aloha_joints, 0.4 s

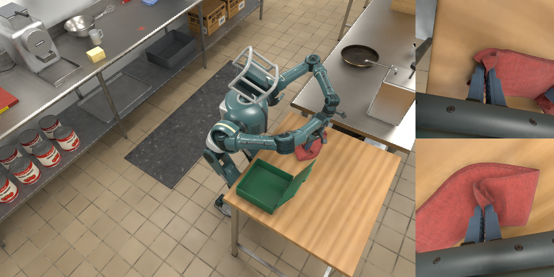R joints 110 -8 -106 80 -64 85 -75, 381 93 26, -6 -14 -99, -38 -91 15, 4. L joints 119 67 -120 118 107 -71 53, 395 251 16, 3 -24 -97, 12 -96 24, 5. Torso joints 271. Base. Camera 621 -1015 1368, -42 48 -76, 80 60 -7
[2.077, 1.176, -2.089, 2.066, 1.864, -1.242, 0.925, 0.05, 1.921, -0.140, -1.846, 1.401, -1.118, 1.475, -1.316, 0.04, 0.271, 0.000, 0.000, 0.000]

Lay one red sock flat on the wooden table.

[2.081, 1.172, -2.089, 2.069, 1.861, -1.246, 0.933, 0.00, 1.956, -0.136, -1.817, 1.378, -1.087, 1.509, -1.330, 0.46, 0.271, 0.000, 0.000, 0.000]
